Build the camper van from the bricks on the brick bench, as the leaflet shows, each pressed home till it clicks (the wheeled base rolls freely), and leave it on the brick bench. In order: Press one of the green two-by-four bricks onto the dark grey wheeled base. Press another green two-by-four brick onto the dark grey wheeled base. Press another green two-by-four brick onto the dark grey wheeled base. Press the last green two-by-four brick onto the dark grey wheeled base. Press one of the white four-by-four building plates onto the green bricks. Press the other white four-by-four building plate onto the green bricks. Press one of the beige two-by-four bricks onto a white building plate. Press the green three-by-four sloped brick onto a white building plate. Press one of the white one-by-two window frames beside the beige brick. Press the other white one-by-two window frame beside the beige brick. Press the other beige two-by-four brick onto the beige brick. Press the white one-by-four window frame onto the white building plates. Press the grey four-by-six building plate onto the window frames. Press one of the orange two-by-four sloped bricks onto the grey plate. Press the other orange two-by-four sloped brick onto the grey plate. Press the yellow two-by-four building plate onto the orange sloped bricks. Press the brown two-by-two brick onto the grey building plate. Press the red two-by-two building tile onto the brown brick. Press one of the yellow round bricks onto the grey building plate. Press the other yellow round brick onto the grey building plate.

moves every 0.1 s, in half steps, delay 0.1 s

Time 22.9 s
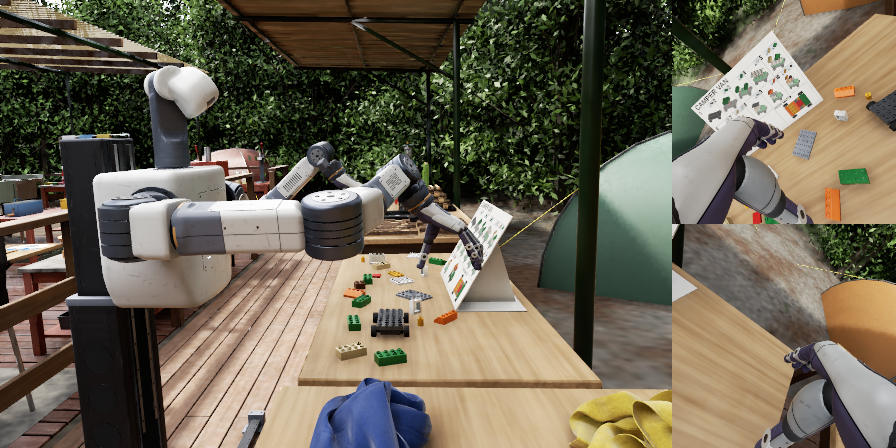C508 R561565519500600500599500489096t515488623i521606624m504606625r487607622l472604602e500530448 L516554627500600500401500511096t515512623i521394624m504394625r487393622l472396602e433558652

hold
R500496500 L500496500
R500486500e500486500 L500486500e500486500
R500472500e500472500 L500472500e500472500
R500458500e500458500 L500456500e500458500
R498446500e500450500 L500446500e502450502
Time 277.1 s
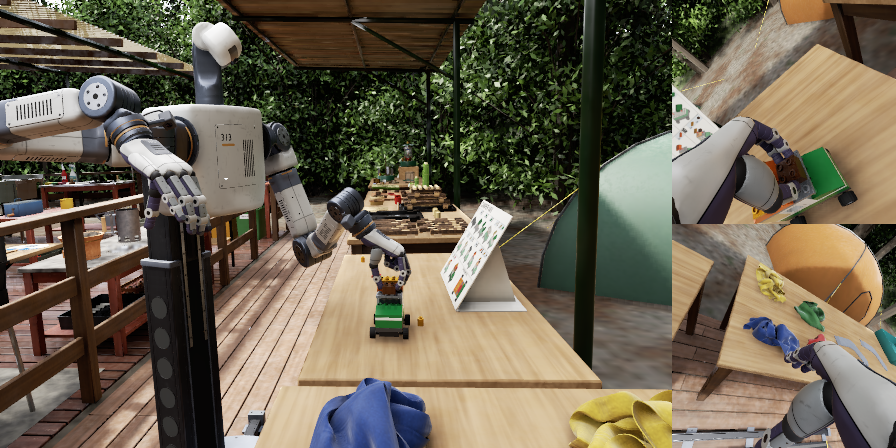C508 R437528449500600500588500453096t515488623i521606624m504606625r487607622l472604602e336489477 L532585554500600500401500515026t515474624i524433626m506433625r490457556l478458551e481575627

L500506500t503466487i498518494m500516493
L500510500t503465486i498519494m500517493
L500514500
L500518502
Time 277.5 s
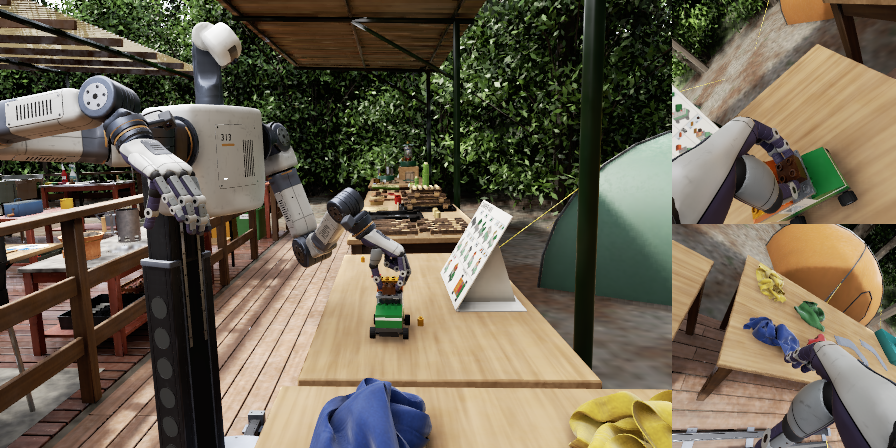C508 R437528449500600500588500453096t515488623i521606624m504606625r487607622l472604602e336489477 L532585554500600499401500515025t515474624i524434625m507433625r490457556l478458551e481575627

L500520502
L502520502
hold
hold
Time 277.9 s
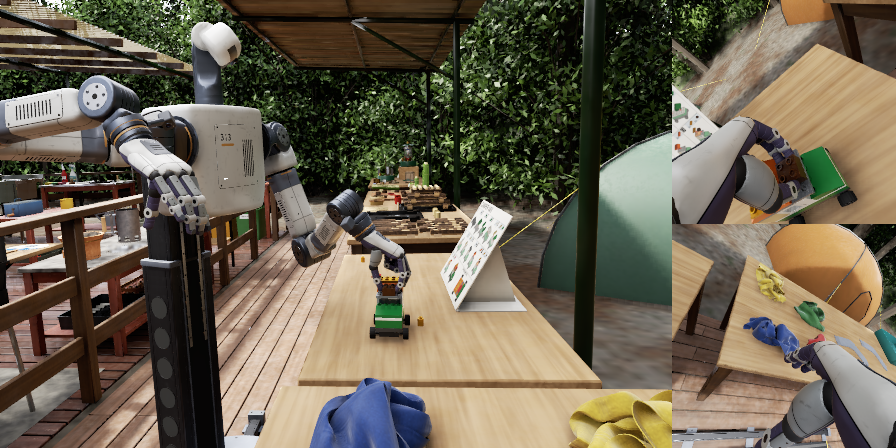C508 R437528449500600500588500453096t515488623i521606624m504606625r487607622l472604602e336489477 L532586554501600499401501515025t515474624i524434625m507433625r490457556l478458551e481575627

hold
L500506502t502473491i497514496m499513496
L500500502t501490498i499505499m499504499
L500496500t500501500i500499500m500499500
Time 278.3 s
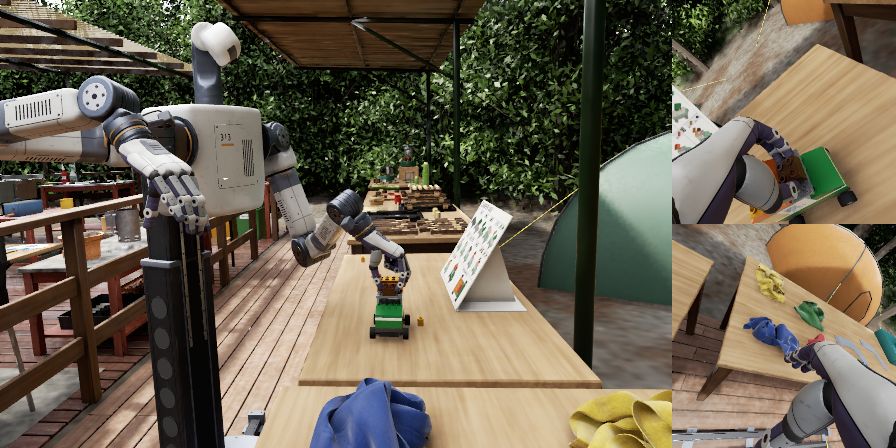C508 R437528449500600500588500453096t515488623i521606624m504606625r487607622l472604602e336489477 L532586554501600499401501515025t515474624i524434626m507433625r490457556l478458551e481575627

L500494500t500503500i501497500m500497500
L500478500t500504500i500495500m501495500
L500460504t500516499i500484499m500483499r500500503l501502502
L500452520498494500500t500526499i499474499m500474499r500501504l501503503e516492498
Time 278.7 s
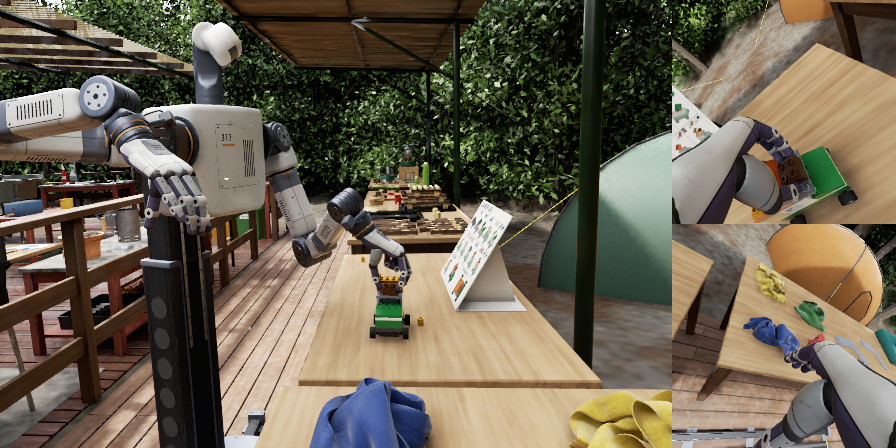C508 R437528449500600500588500453096t515488623i521606624m504606625r487607622l472604602e336489477 L532584554500600500401500515032t515477624i525430626m507430625r490457556l478458551e481575627

L501458546496486500500t500531499i499471500m499468500r500502507l500502505
L501474582494474500500t500523498i499480499r500501504
L502492612492464500500t500512499r500500504l500500503
L500508634492458500500i500496499r500500502
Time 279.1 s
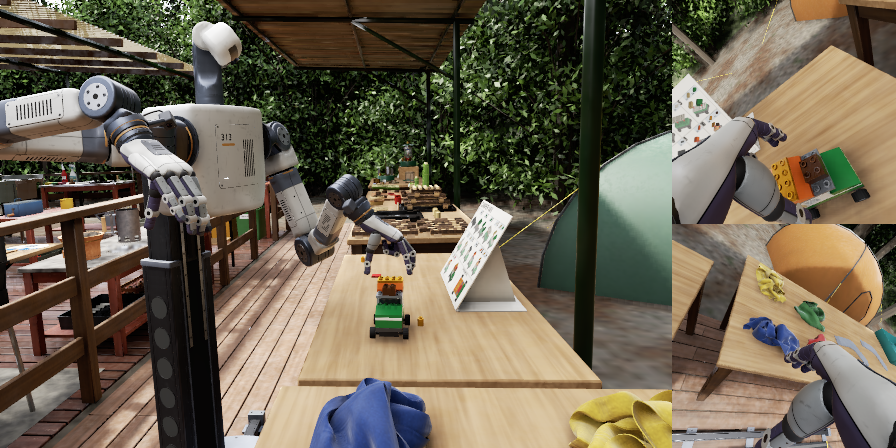C508 R437528448500600500588500453096t515488623i521606624m504606625r487607622l472604602e335489477 L532576561500600497400501507096t515508624i524398626m507397626r490459562l478461556e482575629

L502516640492456500500r500500502l501500502
L500522640492456500500r500500502e435502597
L500524640490456498500r500500502l500500502e429496597
L500526640490456496500e421490593
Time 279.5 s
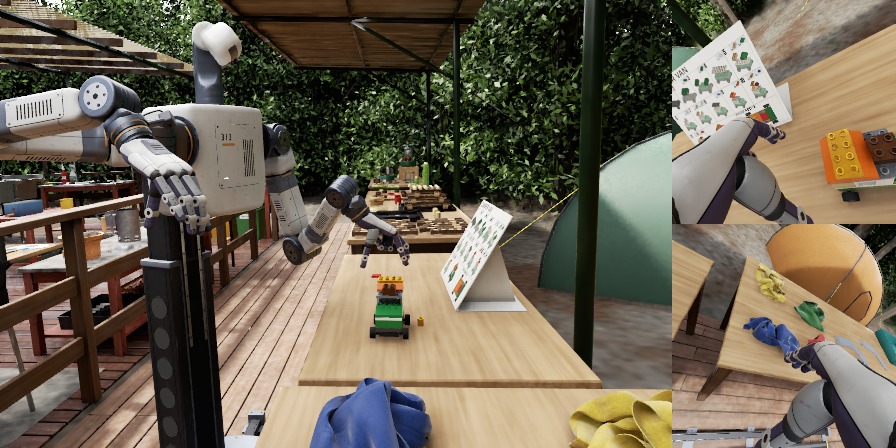C508 R437528449500600500588500453096t515488623i521606624m504606625r487607622l472604602e335488478 L532578587502600491402500479096t515512623i523396625m506394626r490459565l479461558e471577646

L500524640492456496500r500501501l500500501e415486581
L500524638492456496500e413478571
L500524640492456494500e411474563
L500526640494456494500e411474553
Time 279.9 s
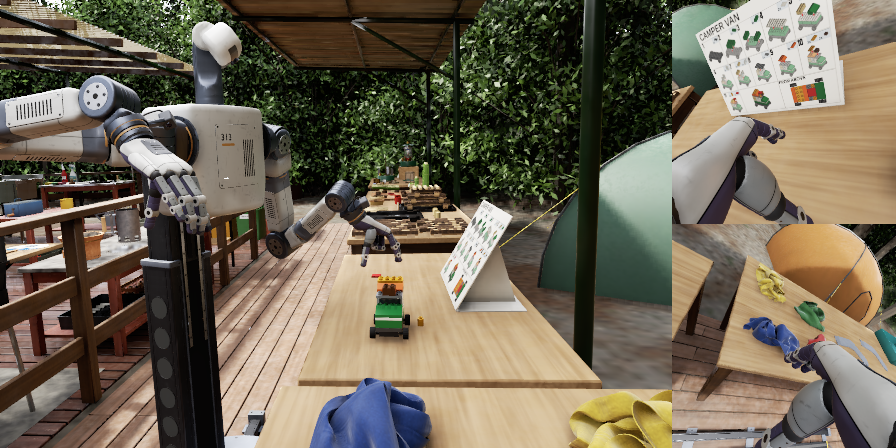C508 R437528449500600500588500453096t515488623i521606624m504606625r487607622l472604602e335488478 L532583614507599486413500452096t515512623i523396625m506394626r490460566l478461559e455574662

L498524638494456494500e417474539
L498524638494456492500e422474527
L498524638494456492500e430478517
L498526638496456492500e440480507
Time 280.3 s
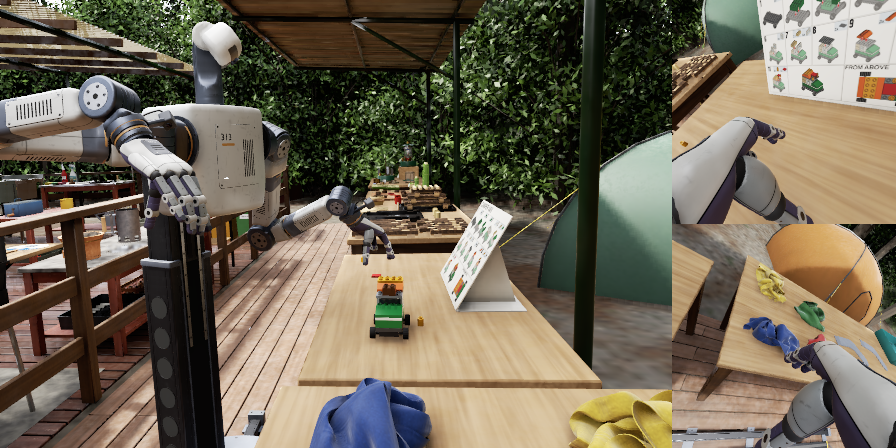C508 R437528449500600500588500453096t515488623i521606624m504606625r487607622l472604602e335489478 L532588641516597484430500428096t515512623i523396625m506394626r490460566l479461559e438569671

L500524638496456492500e452484501
L500526636496456490500e464490497
L498526636496456490500e474496494
L498524628498458490500e486500492
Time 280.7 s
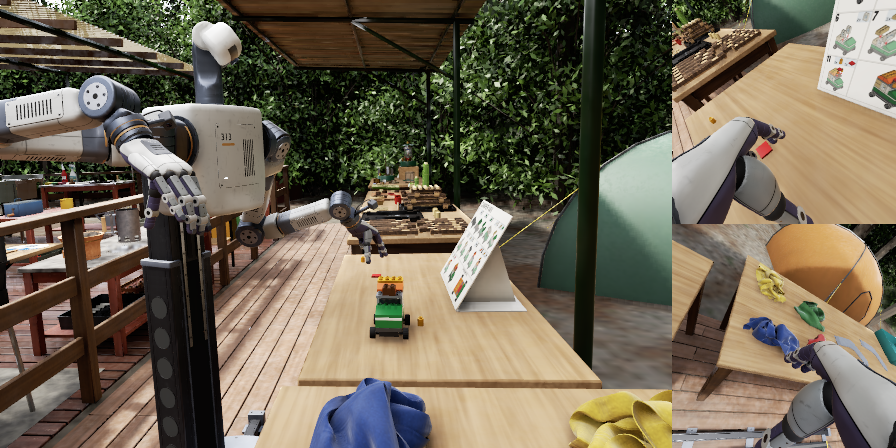C508 R437528449500600500588500453096t515488623i521606624m504606625r487607622l472604602e335488478 L532592668526596486454500411096t515512623i523396625m506394626r490460566l479461559e428565672

L498520616498462492500e496502494
L499516590500470494500e504502494
L499512560500478496500e506504496
L500506530
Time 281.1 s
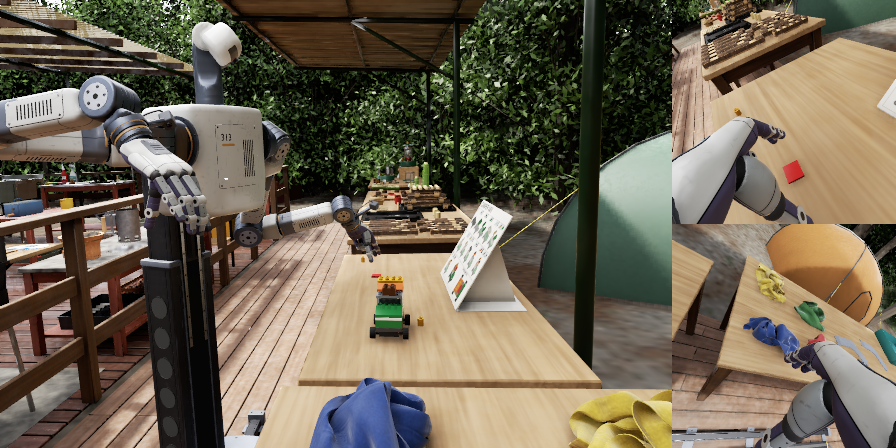C508 R437528449500600500588500453096t515488623i521606624m504606625r487607622l472604602e336489478 L532596690534594491477499403096t515512623i523396625m506394625r490460566l479461559e427565671

hold
hold
L500500500
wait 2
Li498498499m499510501
Li495498499m498536491
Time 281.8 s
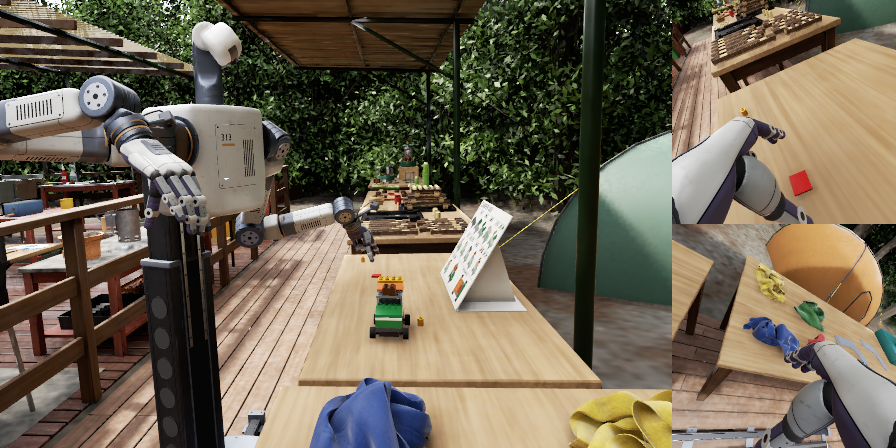C508 R437528449500600500588500453096t515488623i521606624m504606625r487607622l472604602e336489477 L532597694535593493482500402096t515512623i523396625m506394625r490460566l479461559e427566671

Li493498499m499556469
Li494498499m501549455
Lm502526463
hold
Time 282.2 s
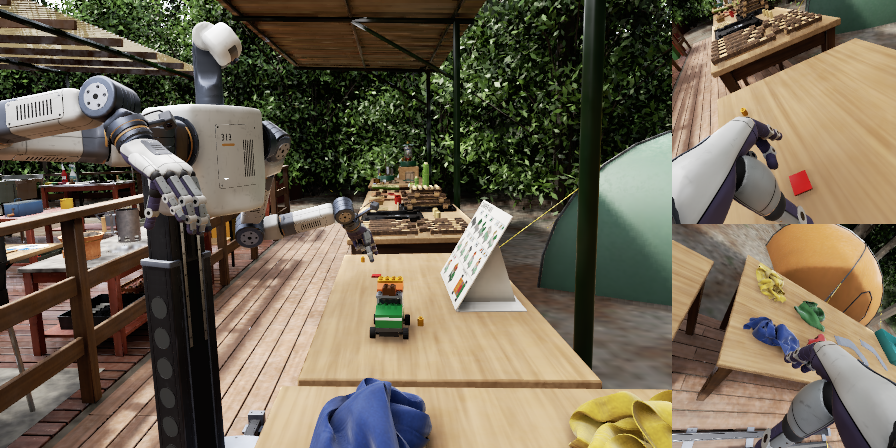C508 R437528449500600500588500453096t515488623i521606624m504606625r487607622l472604602e336489477 L532597694535593493482500402075t515512623i517395624m505449598r490460566l479461559e427566671

Lm500502493
Lm500501494
L502502500t500486502i500509502m500500495
L504508500t500484500i500511502
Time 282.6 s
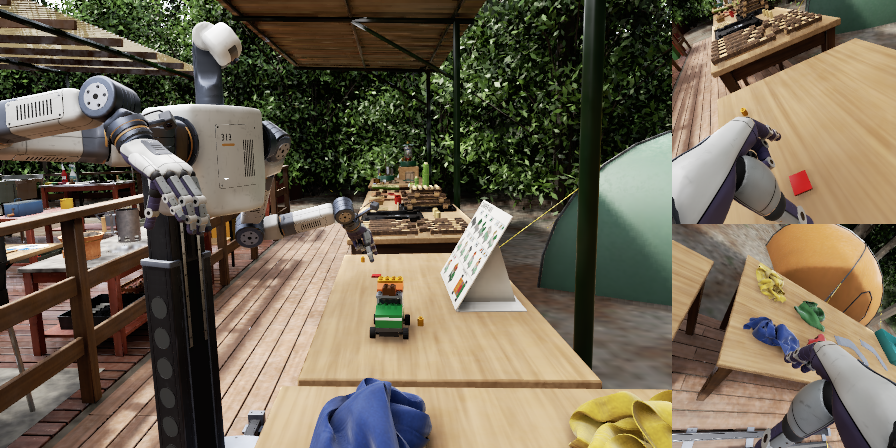C508 R437528449500600500588500453096t515488623i521606624m504606625r487607622l472604602e336489477 L532597694535593493482500402071t515512623i515394624m506457577r490460566l479461559e427566671

L506516500t500486498i500512501
L508526500500502500500t500491493i500511494
L510534498t500489486i499510490
L512544498500502500500t500489485i500512483
